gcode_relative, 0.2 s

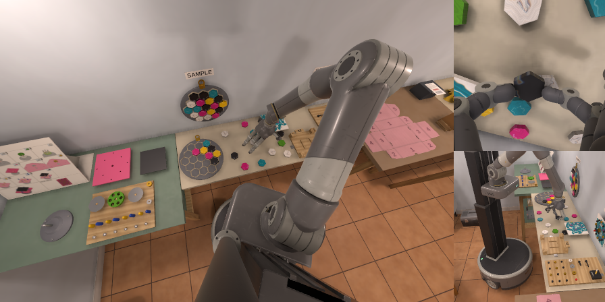R 529 132 44, 2 7 -100, -84 55 2, 36, tips 0 -31 158, 30 111 168, 0 28 160, -30 111 167. Base. Head 19 64. Camera -1 176 877, 41 14 -90, 32 -95 0

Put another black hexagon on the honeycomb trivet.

G91 G1 X-19.9 Y42.2 Z6.8 A-0.2 B0.4 C-2.4 S20.8
